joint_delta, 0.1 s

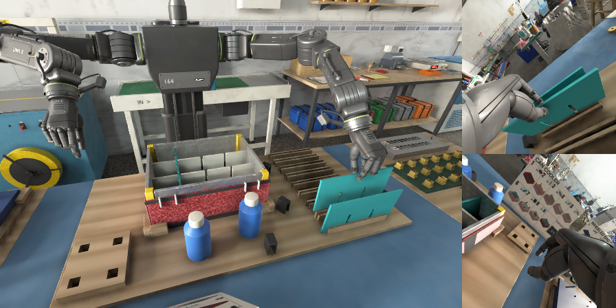R joints 115 75 -115 123 65 -62 56, 493 -297 206, -1 0 -100, 100 -1 -1, 14, tips 13 21 105, 13 57 105, 5 36 62, -8 34 56, -18 33 50. L joints 99 46 -118 67 81 -36 37, 690 355 141, 7 0 -100, -99 -9 -7, 0, tips 13 -30 104, 14 -43 105, 6 -36 60, -8 -33 53, -18 -33 48. Torso joints 731. Base. Camera 1034 -86 482, -82 25 -52, 28 96 1

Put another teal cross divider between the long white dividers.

R501500500500501500499501t500500500i500500500m500500500l500500500 L572509507514547432458501t501487496i502511496m500500497r500500498l501500498 B500500500
